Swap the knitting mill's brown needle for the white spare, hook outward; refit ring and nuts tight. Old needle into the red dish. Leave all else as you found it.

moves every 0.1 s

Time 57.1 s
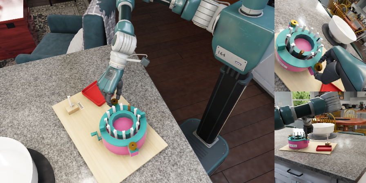C549 R478653374502600497438499421016t515525624i515569626m506545563r490541557l478540552e496584477

R502500499501544498500i500504499m500499506l500500503
R502499499500550498500m500500506r500500504l500499503
R502499499500553498500i500501500m500500506l501498503
R502499499501553498500i500499500m500500505l501498503e496488450
R501499499502553498500m500500502r500500502
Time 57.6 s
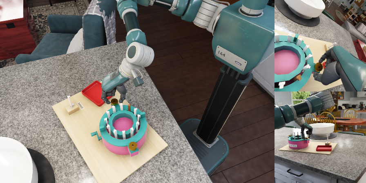C549 R478653373502600496400502498019t515523624i515571625m506544572r490541561l479538557e492581459

R502498499502551498500m500500502r500500502l500500502
R503500500501541498500m500500502r500500502e502496462
R502500501501529499500r500500502
R501499501500515500500r500500502l500501501
Rr500500502
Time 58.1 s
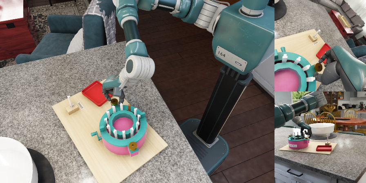C549 R478653373501600496414503550019t515523624i515571625m507544574r490541565l478539559e493579442

Rl500500501
R502500499501500500500
R502500499
hold
Rt500502500i500499500
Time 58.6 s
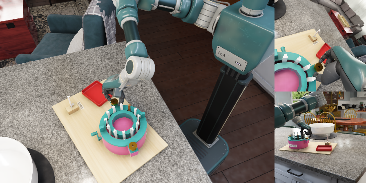C549 R478653373501600497414503550019t515523624i515571625m507544574r490541566l478539559e493579441

Rt500504500i500497500
R502499500500499500500
R502499499500496500500t500504500i500497500
R501499499500492500500t500503500i500497500
R501499500499480501500t500503500i500497500
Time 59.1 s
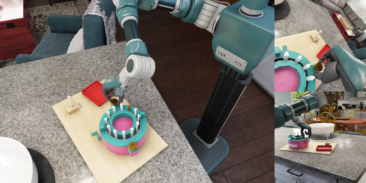C549 R478653373502600497410503543012t516528624i515567625m507544574r490541566l478539559e493579443

R501499500499466502500t499500500i499500500
R501499501499455502500t500505499i501495499m500500499r500500499l501501499e500500541
R501499501500449502500t500510497i502490497m500500497r500500497l501501497
R501499501499446502500t500514496i502487496
R501499500499446503500m500500497r500500497l501500497
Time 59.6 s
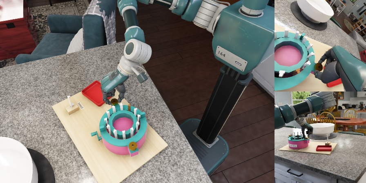C549 R478653373502600497408501461010t516529624i516566625m507544571r490541563l479540557e493580463

R501499500499450503500m500500497r500500497e506512541
R501499500499454502500i502488497m500500497l500500498
R501498500499460502500i502487497m500500497r500500497l500500498
R500498500498469502500e504504514
R500498499498480501500m500500497r500501497l500501498
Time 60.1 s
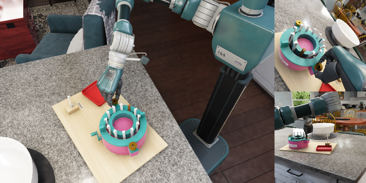C549 R478653374501600497455498411010t516530624i516566625m507544567r491540559l479540553e496584477

R501498499499491500500
Rm500500497l500501498
Rm500501498r499501499
hold
Rt500506498i501494498
R501499500500501500500t500501500i500501500m500499501r501499500l500500501
R501500500500504500500t500499500
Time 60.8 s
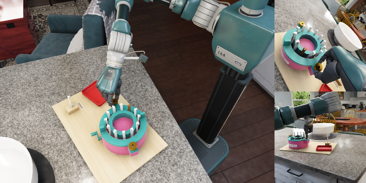C549 R478653374502600496458497409012t516529624i516567625m507545563r490542557l478541551e496584478

R501500500500508500500t500499500i500502500
R502500500500516499500t500498500i500502500
R502500500501528499500t500498500i500503500
R503500499501539498500t500497500i500501500m500500501r500500501
R503499499501547498500i500501500m500500505r499499504l501499503e494489468
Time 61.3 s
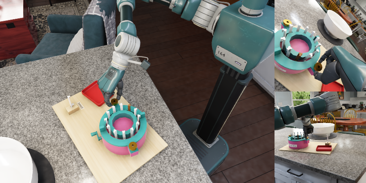C549 R478653374502600497427499431016t516526624i516570625m507544564r491541557l478541552e495583474

R502499499501552498500t499498500i499500500m500500506l500499503
R502499499501554499500t499498500i499501500m500500506r499500506
R502500499501554498500m500500505l500500502e497491449
R502500500501553498500m500500502r500501503
R502499500501547498500m499500502r500500502l500500502
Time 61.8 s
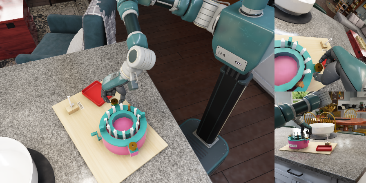C549 R478653373501600496402502517019t515523624i515571625m507543573r490541564l478540556e493578450

R503500500501535498500
R502500501501521499500l500500502
R502500501501509499500r500500501
Rl501500501
hold
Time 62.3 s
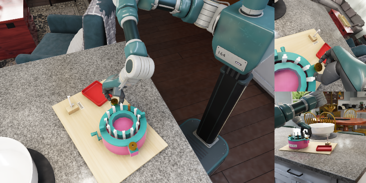C549 R478653373502600496414503550019t515523624i515571625m506543574r490540566l478540559e493578442

Rl501499501
Rt500504500i500495500
hold
R501499500500498501500t500504500i500495500
R501499500500495501500t500503500i500495500
R502499500500486501500t500503500i500496500
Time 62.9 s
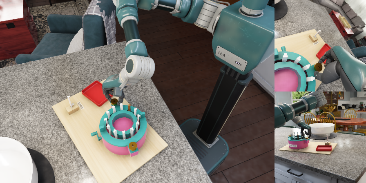C549 R478653373501600497412503548013t515527624i515567626m506543574r490540566l479539560e493578442

R502499500500473501500i500496499
R501499500499460501500t500507498i501491497m500500498r500500497l500501498e500498535
R501499500499452502500t500512496i502486495m500500497l500500497
R502499500499447503500m500500497r500500497l501500497
R502499500499446503500t500513496i502486496m500500497r500500497l501501498
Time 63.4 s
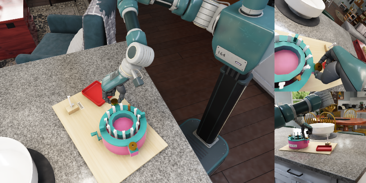C549 R478653374502600497402501480010t516529624i515565625m506543571r490540563l479539557e493579460

R502499500499448502500t500513497m500500497r500500497l501501498
R501498500499453502500t500512497m500500497r500500497l500500498e507509536
R501498500499458502500m500500497r500500497l500500498
R501498499499465502500
R501498499499473501500m500500497r500501497l500501498
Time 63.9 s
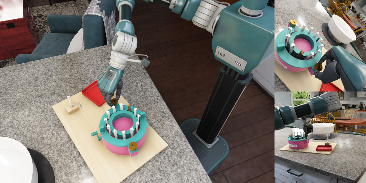C549 R478653374501600497447498415010t515529624i515566625m506544566r490540559l479540553e496583477

R501498499499484501500
hold
Rm500501498r500501499l500501499
hold
Rt500510498i502489497
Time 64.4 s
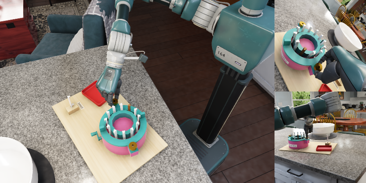C549 R477653374501600497459498409011t515529624i515565625m506544563r490542557l478542551e496584478

R501499500500501500500t500504499i501496499m500500501
R502499500500503500500t500499500i500501500m500499501r500499500l500499501
R502500500500506500500i500501500
R502500500500510500500t500499500i500502500
R502500500500521499500t500498500i500502500
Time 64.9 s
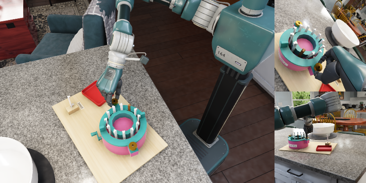C549 R477653374501600497449498414014t515527624i515568625m506544564r490541557l478541552e496584477

R502500500500532498500t500497500i500503500e497494487
R503500500501543498500m500500502r500500502l501500501
R502500499501549498500t500498500m500500506l501498503
R502499499501553498500i500501500m500500506r500500505e494488456
R501499499501554498500t500499500m500500506l500499505
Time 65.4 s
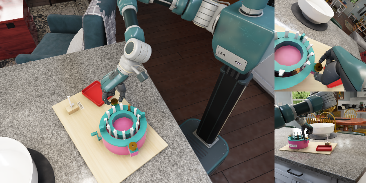C549 R478653373502600496402501478018t515524624i515571625m506543570r491540561l479539555e493580464

R502499500501554498500m500500502
R502500500501552498500m500500502r500500502e500496452
R502500500501542498500m500500502r500500502l500500502
R503500500501530498500
R502500501501516499500m500500502r500500502
